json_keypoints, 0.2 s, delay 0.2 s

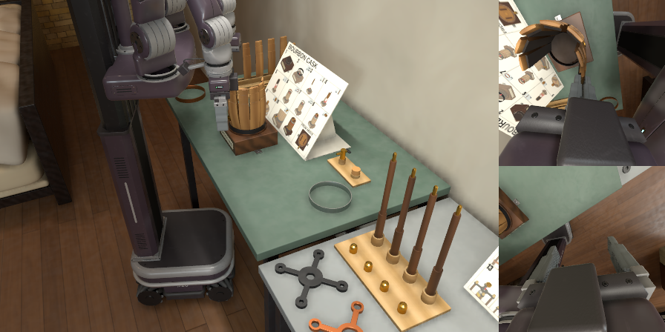R 249 -402 1108, 0 0 -100, 0 -100 0, 94. L 261 -8 1061, 0 1 -100, -99 16 0, 6. Base. Camera 299 -1392 1684, 1 80 -60, 100 -4 -4
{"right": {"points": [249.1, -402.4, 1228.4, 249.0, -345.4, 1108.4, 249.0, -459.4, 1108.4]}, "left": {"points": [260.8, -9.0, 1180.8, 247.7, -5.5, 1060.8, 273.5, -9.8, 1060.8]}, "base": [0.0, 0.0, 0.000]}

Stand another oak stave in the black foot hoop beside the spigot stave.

{"right": {"points": [249.1, -402.3, 1228.4, 249.0, -345.4, 1108.4, 249.1, -459.4, 1108.4]}, "left": {"points": [261.7, -10.9, 1171.5, 251.8, -7.5, 1051.6, 271.6, -10.8, 1051.5]}, "base": [0.0, -0.1, 0.000]}
